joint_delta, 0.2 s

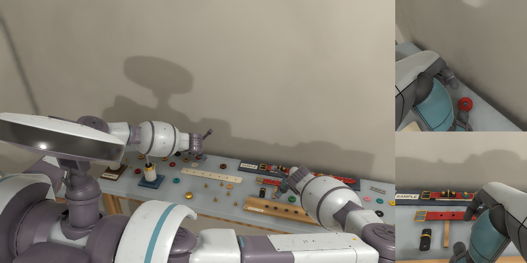R joints 89 70 -90 100 48 -33 82, 756 -391 893, 16 41 -90, 94 -35 1, 29, tips 24 24 133, 25 92 136, 9 54 93. L joints 103 13 -114 65 46 -67 142, 949 42 845, 37 -21 -91, -49 -87 1, 29, tips 24 -24 133, 24 -93 135, 9 -54 93. Torso joints 498. Camera -344 -437 1934, 78 28 -57, 29 -95 -7

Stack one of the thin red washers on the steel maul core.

R488525510474517513489501t500499501i500500500m500500500 L500500500500500500500499t500500500i500500500m500500500
